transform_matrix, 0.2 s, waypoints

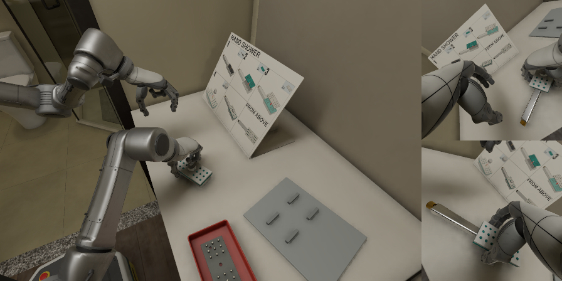R 654 -56 28, -2 6 -100, 94 33 0, 64, tips 12 9 134, 26 90 136, 7 89 136, -11 43 72. L 652 84 162, 0 0 -100, -98 20 0, 69, tips 12 -8 134, 25 -93 135, 7 -93 135, -11 -43 71. Base. Camera 521 -482 565, 34 62 -71, 85 -52 -5
right matrix: -0.331 0.943 -0.024 0.654 0.941 0.332 0.061 -0.056 0.066 -0.002 -0.998 0.028; gripper: 0.064; thumb: 0.012 0.009 0.134; index: 0.026 0.090 0.136; middle: 0.007 0.089 0.136; ring: -0.011 0.043 0.072
left matrix: -0.204 -0.979 0.000 0.652 -0.979 0.204 -0.005 0.084 0.004 -0.001 -1.000 0.162; gripper: 0.069; thumb: 0.012 -0.008 0.134; index: 0.025 -0.093 0.135; middle: 0.007 -0.093 0.135; ring: -0.011 -0.043 0.071
base: 0.000 0.000 0.000

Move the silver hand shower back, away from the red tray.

right matrix: -0.330 0.944 -0.023 0.654 0.942 0.331 0.062 -0.056 0.066 -0.002 -0.998 0.028; gripper: 0.040; thumb: 0.014 0.019 0.134; index: 0.026 0.080 0.136; middle: 0.007 0.083 0.136
left matrix: -0.204 -0.979 0.000 0.653 -0.979 0.204 -0.004 0.084 0.004 -0.001 -1.000 0.162; thumb: 0.012 -0.009 0.134
